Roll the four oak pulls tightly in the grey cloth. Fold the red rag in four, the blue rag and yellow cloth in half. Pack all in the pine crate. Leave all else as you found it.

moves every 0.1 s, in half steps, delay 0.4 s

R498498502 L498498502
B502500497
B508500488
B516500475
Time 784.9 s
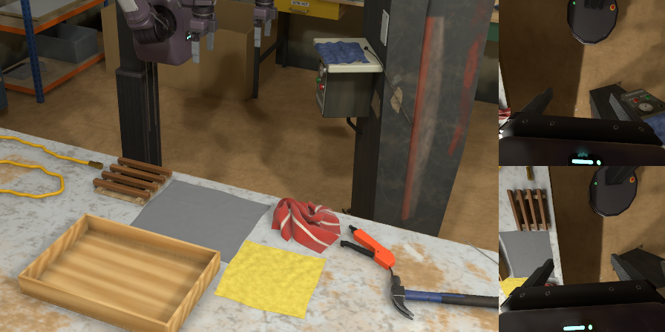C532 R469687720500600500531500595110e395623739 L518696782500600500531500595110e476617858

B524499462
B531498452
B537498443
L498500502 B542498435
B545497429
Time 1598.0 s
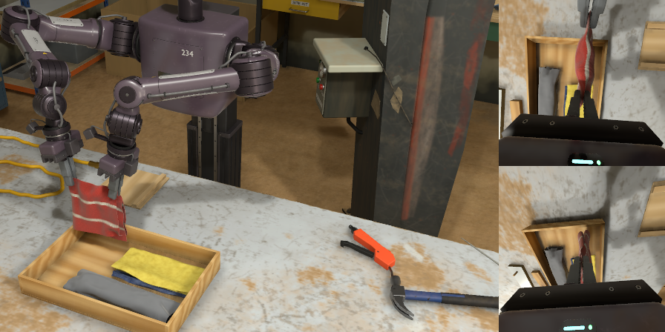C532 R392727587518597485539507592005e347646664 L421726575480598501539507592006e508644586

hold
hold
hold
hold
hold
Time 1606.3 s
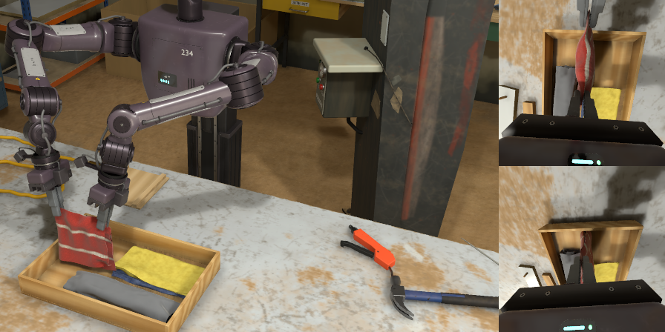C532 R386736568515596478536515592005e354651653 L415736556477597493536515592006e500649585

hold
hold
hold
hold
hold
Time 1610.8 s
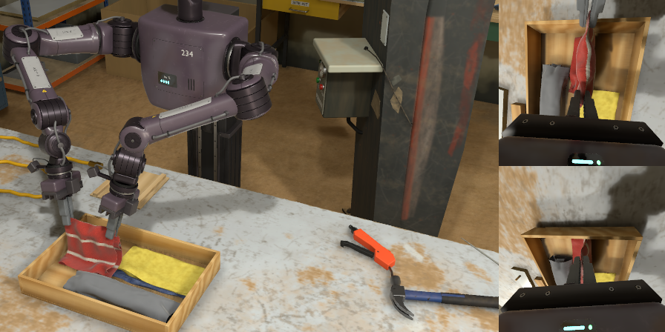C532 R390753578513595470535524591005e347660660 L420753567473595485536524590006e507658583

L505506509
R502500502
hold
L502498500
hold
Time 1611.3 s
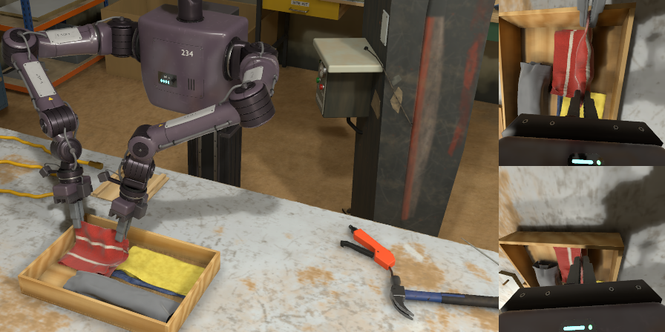C532 R393761586513594470535524590005e345662662 L423761574473595485536524590006e508661583

hold
L500496500
R500498502
L502498502
hold
hold
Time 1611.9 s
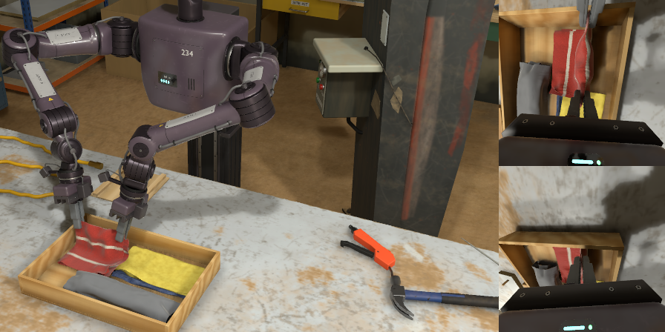C532 R393761586513595470535524590005e345662662 L423761574474595485536524590006e508662583

R505506509504500500500 L505506509502498498500
R508514517508500497500 L508514517506500497500
R508518519508500497500 L510518519508500497500
R508516519508500497500 L510516519510500497500
R510516519508500497500 L510516521510500497500
R510516521510500497500 L510516521508500497500
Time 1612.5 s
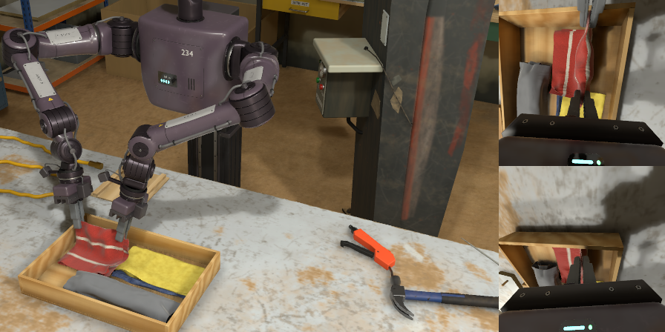C532 R393762587513595471535523591005e345662662 L423762575474596486535523591006e508662583

R508516521512500497500 L510518519509500495500
R508516519513500494500 L508516519513500494500
R508516517515500494500 L508516517515500494500
R508514517513500494500 L508516517513500494500
R505508511508502497500 L505508511510500497500
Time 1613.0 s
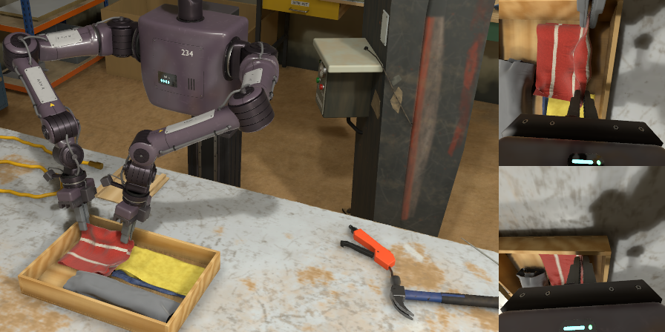C532 R396767592516597480536513592005e346665660 L425767581477597494536514592006e507665582

R503502506
hold
L502500502
hold
hold
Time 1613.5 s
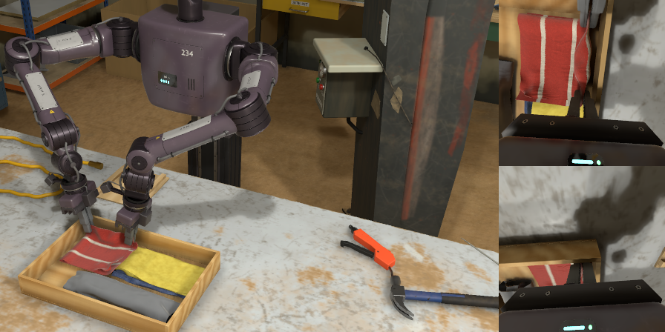C532 R397771596520597490537502593005e348667658 L426771584481598505536502593006e506667583

L502500502
L502502502
hold
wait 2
R499500494502500500515 L499502494500500500514
R497502488504500500500 L499504488502500498500
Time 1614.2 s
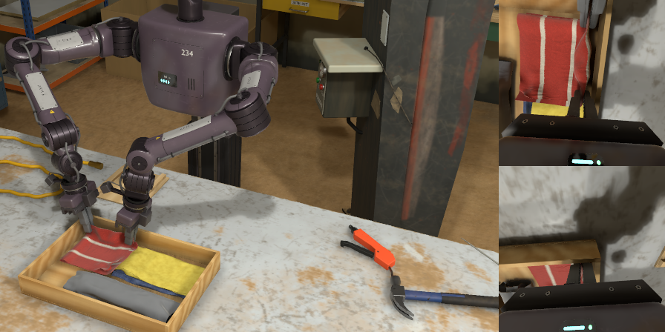C532 R397771596520597490537502593005e348667658 L427771584481598506537502593006e506668583

R497502492 L499502492
hold
hold
R502496504
R502486502 L502486502
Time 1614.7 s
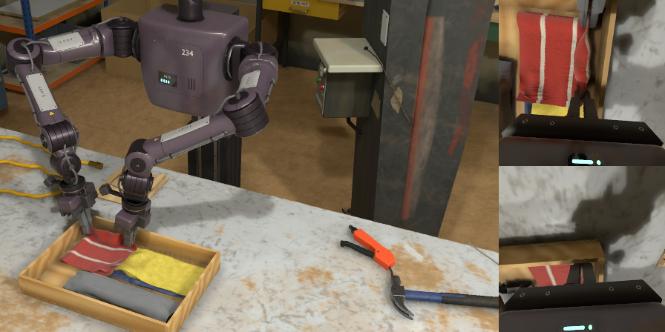C532 R396772594521597492537500593006e349667656 L426772582482598507537500593018e504668583

R502476500 L502476500
R500472500e500480498 L502472500
R500472502 L500472502
R502472502 L500470502
R502472502 L500472502
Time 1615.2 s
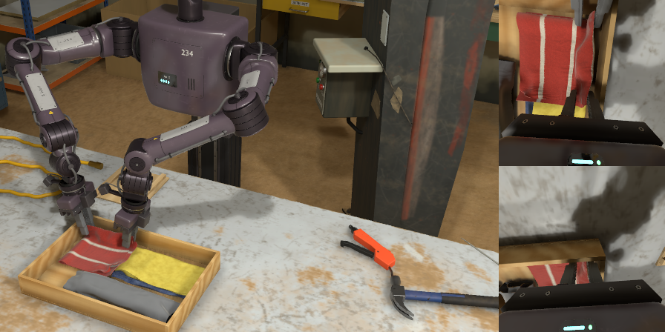C532 R396770594521597492537500593020e349667657 L426770582482598506537500593020e504667583

R500470502 L502472500
R500468502500498500540 L506468499500500500540
R504454500501500506500 L521452492498500496500
R504436498499500512500 L538436483493500495500
R506428495500500514500 L548430480491500493500
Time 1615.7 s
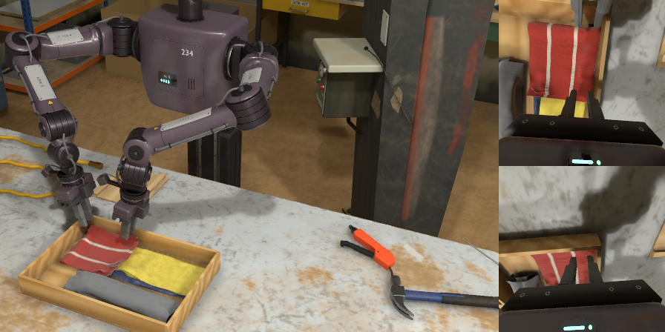C532 R396761594521597491537500593020e348662658 L426762582482598506537501593020e506663583

R506428497500500514500 L550430480489498491500
R504428498499500512500e517456490 L548428480491500491500e527450511
R502434498499500512500e519460490 L544434481491500493500
R502460498499500508500e513476492 L527460489
L510486497
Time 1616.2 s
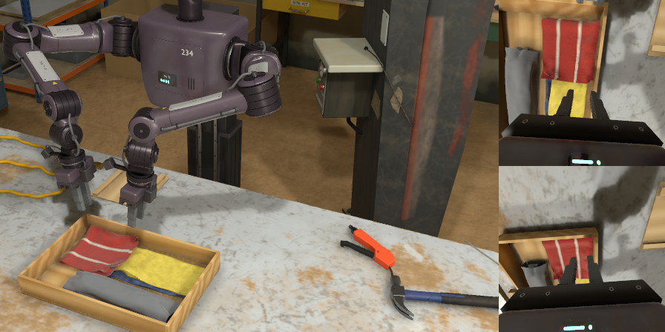C532 R397745593511599491536504593020e349653658 L435746578487599500536505593045e514652583

R500500502 L500498502500500498500
L498500502
hold
hold
L502498502
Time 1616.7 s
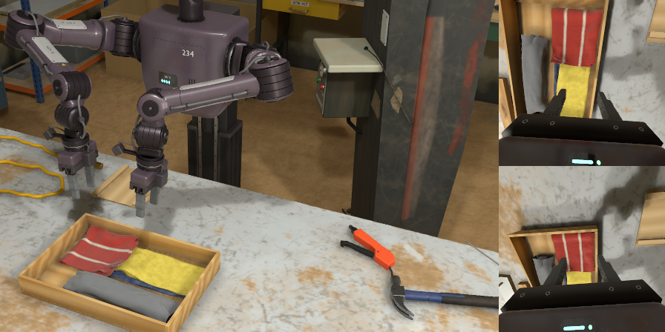C532 R397736592506599490536507593060e352647657 L442736575490599496536507593060e519646585

hold
hold
hold
hold
L500498504
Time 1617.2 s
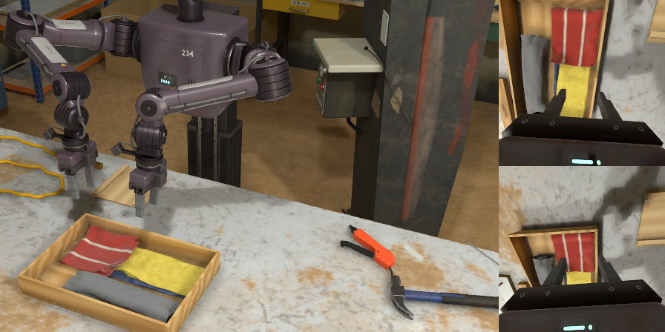C532 R397736592506599490536507593060e352647657 L441737575491600496536507593060e518646585

hold
hold
L500498502
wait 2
R500496536502500502540 L535496524502500498540
R500492570507500505540e487482526 L568492545503500494540
R502488586509502505540e491470529 L581488555503500492540e550472514
R502490586509502505540e489478529 L581490555503500492540e546470519
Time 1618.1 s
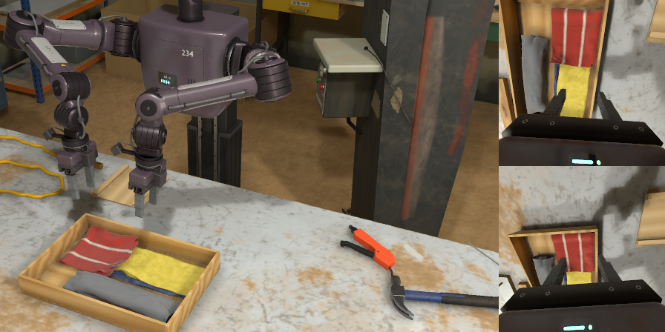C532 R397736592506599490536507593060e352647657 L441736575491600496536507593060e518646585

R499492583509500505540e491482527 L579492553503500492540e550486516
R499494575509500505535e497474525 L570494548503500492540
R501496546506500503500e500480514 L544496529504500496529
R502498518e502494502
Re502498498
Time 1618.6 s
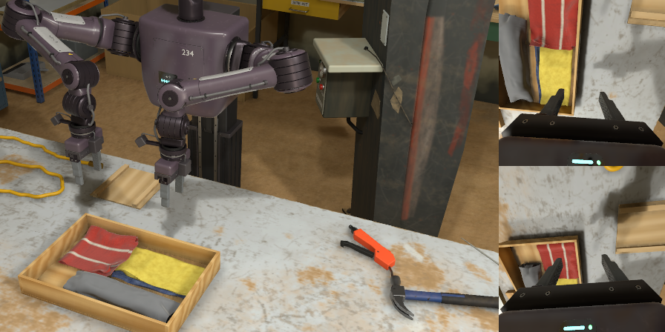C532 R397734611502600496537503593082e348643664 L459734587497600498537503593074e530641588

R498500500
hold
hold
hold
hold
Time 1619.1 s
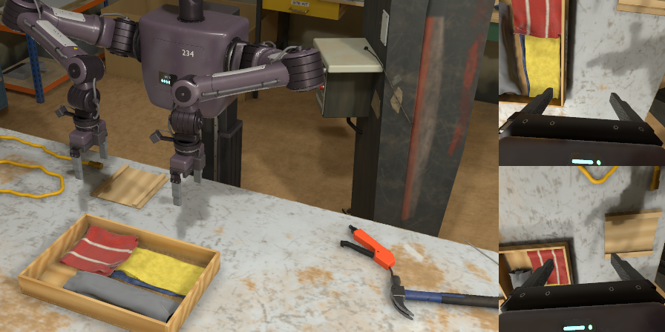C532 R397734619500600500536500593110e348639668 L467734592500600500537500593110e537641591

hold
hold
hold
hold
hold
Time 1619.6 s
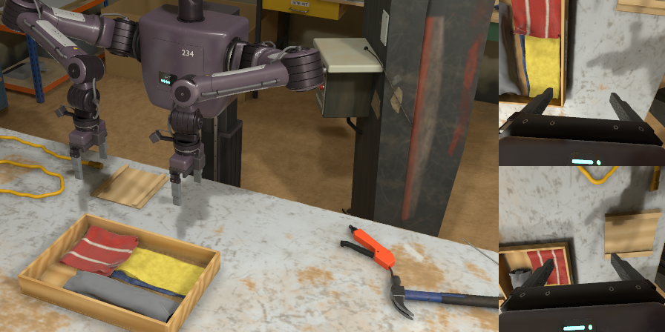C532 R397734619500600500536500593110e348639668 L467734592500600500537500593110e537641591

hold
hold
hold
hold
hold
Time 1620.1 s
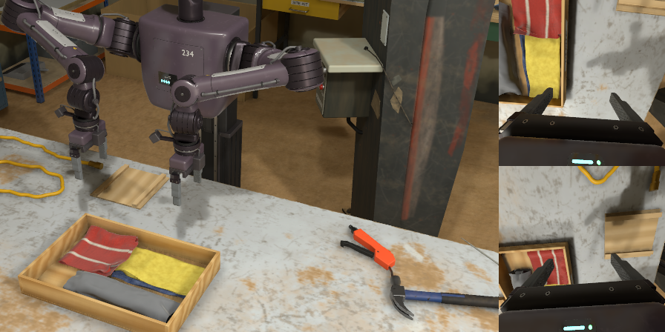C532 R397734619500600500536500593110e348639668 L467734592500600500537500593110e537641591

done
